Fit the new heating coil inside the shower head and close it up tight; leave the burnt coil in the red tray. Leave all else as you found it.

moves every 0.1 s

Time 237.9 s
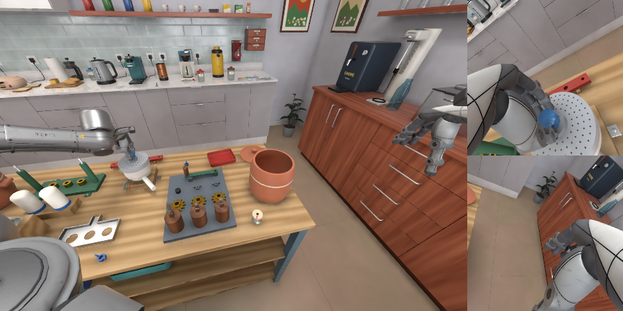C539 R609565323500600500531500595104t509490633i525612635m507613635r489613631e652549237 L384616387501600499549499413023t515469634i526430635m507430635r489453560e362533286 E518538

L501499499501447501500t502471490
L501499499500446501500t502471490
L500499499499446501500t502471489
L500499499499446501500t502471489e530504545
L500499499499446501500t502470489m499513495
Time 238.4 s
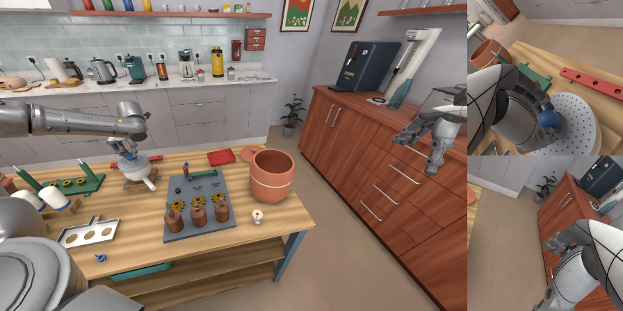C539 R609565323500600500531500595104t509490633i525612635m507613635r489613631e652549237 L384616387501600501600499495023t515470634i526430635m507430635r489453560e372535306 E518538

L500499499499446501500t502470489e535503542
L500498499498456501500t502470489
L500496498498471501500t502470489
L500496498499484501500t502470489
L500496498t502470489
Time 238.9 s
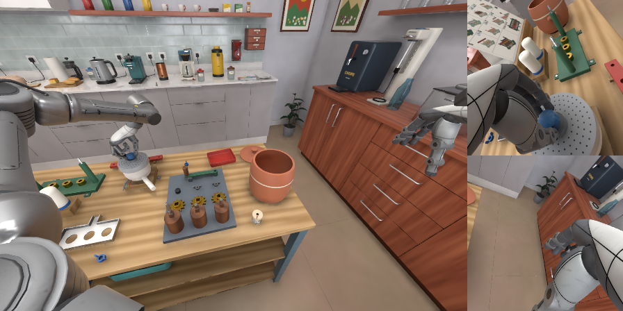C539 R609565322500600500531500595104t509490633i525612635m507613635r489613631e652549236 L385616386500600500586500551023t515470634i526430635m506430635r489453560e384536318 E518538

Lt502470489
Lt502470489
Lt501473491i498514496m500512495
L500496498500501500500t500488497i499506498m500505498
L500497498500502500500t500501500i499500500m499500500
L500497498500503500500i500499500m500499500
